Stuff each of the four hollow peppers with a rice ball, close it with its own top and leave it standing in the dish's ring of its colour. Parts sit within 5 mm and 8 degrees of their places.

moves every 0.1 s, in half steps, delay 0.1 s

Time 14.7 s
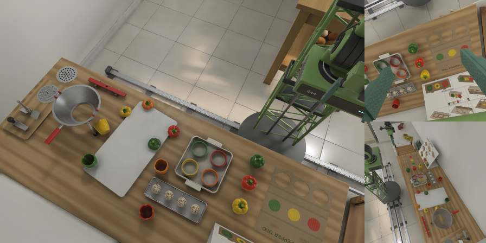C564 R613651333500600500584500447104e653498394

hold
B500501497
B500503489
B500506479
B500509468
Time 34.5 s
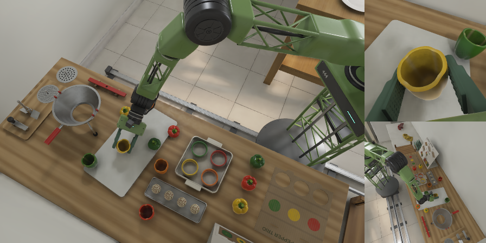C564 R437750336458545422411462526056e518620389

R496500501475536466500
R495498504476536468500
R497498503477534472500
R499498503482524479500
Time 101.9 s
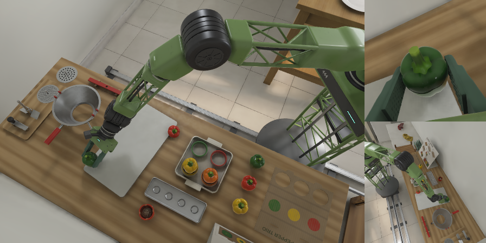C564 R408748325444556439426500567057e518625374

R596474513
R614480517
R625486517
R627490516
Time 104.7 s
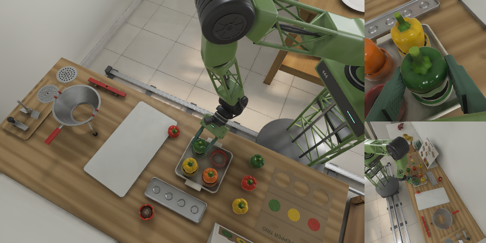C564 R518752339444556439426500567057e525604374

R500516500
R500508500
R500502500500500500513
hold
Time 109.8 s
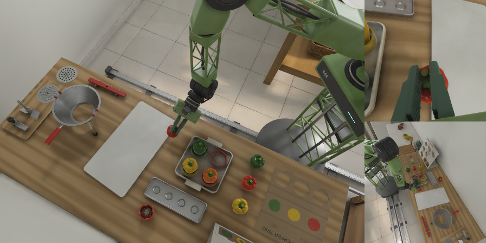C564 R490744350448557437415463536014e529592391

R470466392489510487500
R469478384489512487500
R468482382489512487500
R471486383488512485500
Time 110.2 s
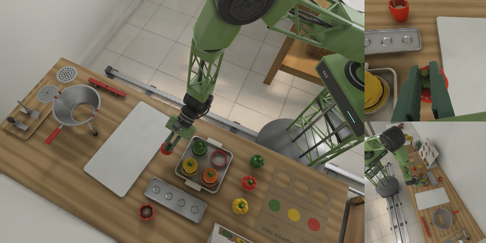C564 R483738325449557436415475546014e534588370

R469490384488512485500
R468496382488512485500
R469500384486512486500
R470502387487510488500
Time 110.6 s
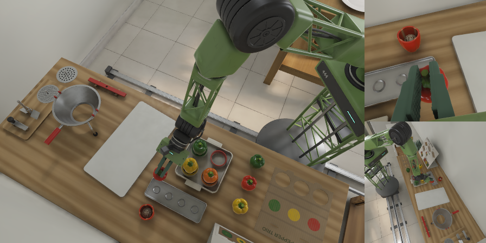C564 R476737300450557435417490555014e538590350

R472506397490510489500
R479508423492508490500
R487506452495506493500
R493500479
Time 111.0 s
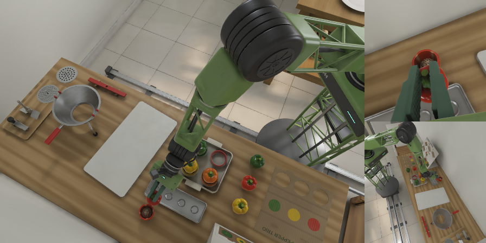C564 R471738282450557435420500561014e540594339

hold
hold
R501500502
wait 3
R501500502
hold
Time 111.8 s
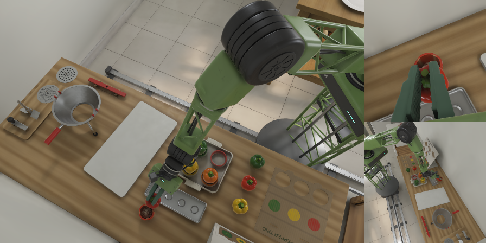C564 R471738281450557435421500561014e540594338

hold
hold
R491488486
R479478471
R471482461
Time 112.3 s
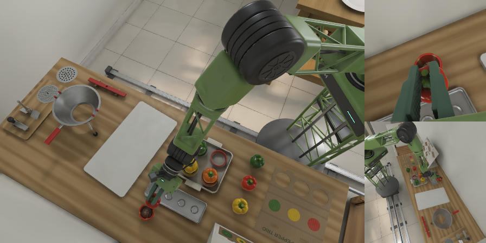C564 R470736279450557435421500561014e541593337

R469498462
R480522473
R491540486
R497542497
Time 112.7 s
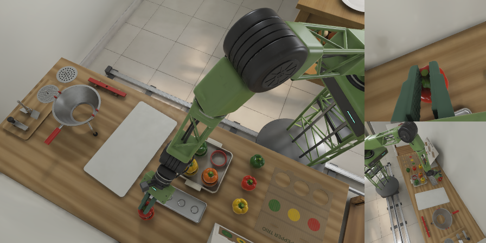C564 R465738273450557435421500561014e540598333

R499532498
R502520499
R500516500
hold
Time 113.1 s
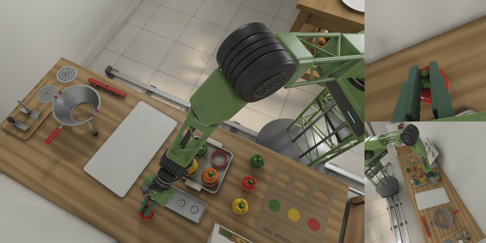C564 R464745272450557435421500561014e538603332

R501502502500500500540
R503500501500500500540
R500500500500500500540
R499500498500500500540
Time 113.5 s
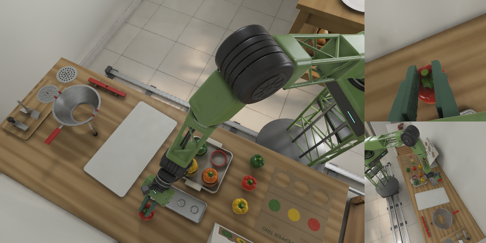C564 R464745273450557435421500561032e538603332

R500500500500500500534
hold
hold
hold
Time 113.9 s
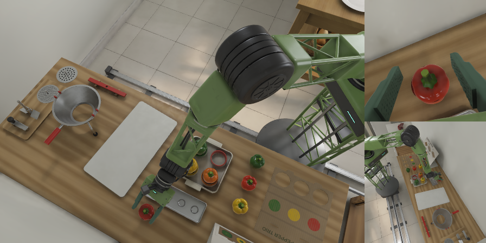C564 R464745272450557435421500561073e538603332

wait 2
R503516503
R505532507502500499500
R505540507
R504536505
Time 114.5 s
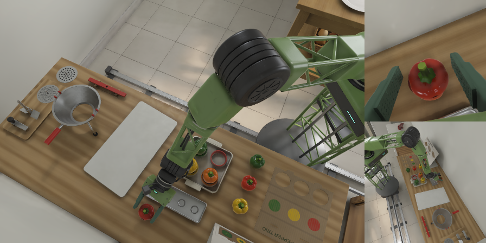C564 R465751274450558435421500561073e536607332

R503528503499500498500
R501520502
R500512500
hold
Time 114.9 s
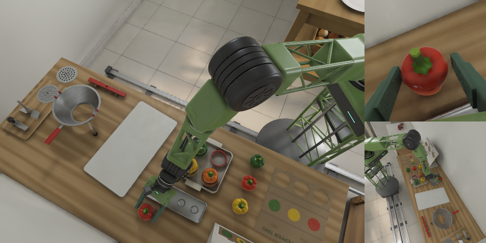C564 R465756274451558435421500561073e535611332

R500500500
R501498502500500500481
hold
hold
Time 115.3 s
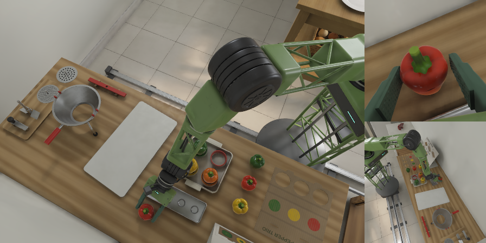C564 R465755274451558435421500561059e535611332

hold
hold
hold
R500492500
R500480500
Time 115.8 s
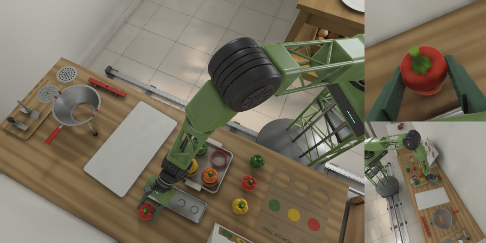C564 R465755274451558435421500561057e535610332

R503466501
R506452504
R518432515500498500500
R534418528500494500500
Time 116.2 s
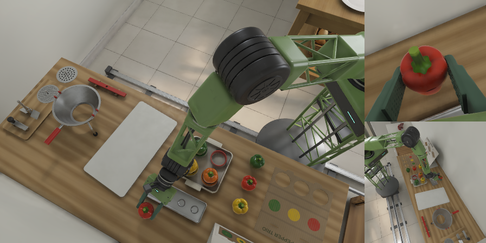C564 R467745275451558435420500560057e538601334

R554418544500492500500
R571426557500492500500
R581436567500490500500
R587444571500488500500
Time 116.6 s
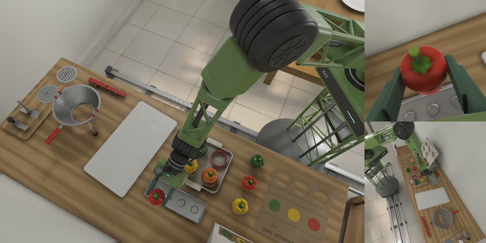C564 R482728287455558432417500555057e545582344

R590456574500488500500
R593468575500488500500
R596486578499488498500
R596502578499488498500
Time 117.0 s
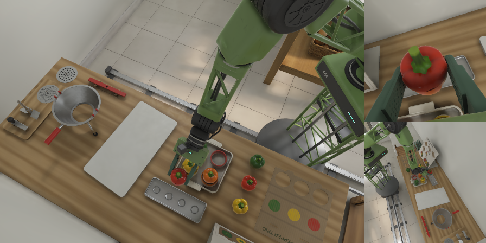C564 R502721303460558428412500548057e548571355

R593524577500488500500
R589544572500488500500
R580562565499490498500
R569568556499490498500
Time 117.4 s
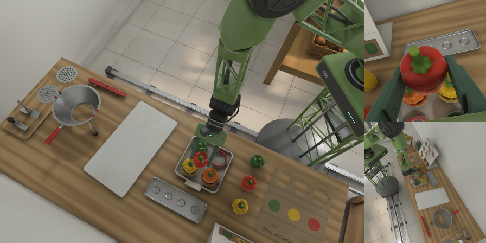C564 R521729319466558426409500541057e541577366

R550558539
R530540525500496500500
R515520512
hold
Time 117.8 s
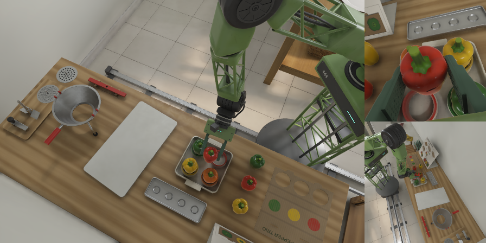C564 R529738325469557424408500538057e534587371

hold
R502500499
R504502501
R519502506
R536508511
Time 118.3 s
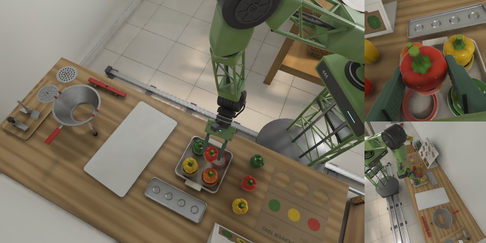C564 R530738325469558424408500538057e534588371

R546524515
R545542514
R531550508
R511548502
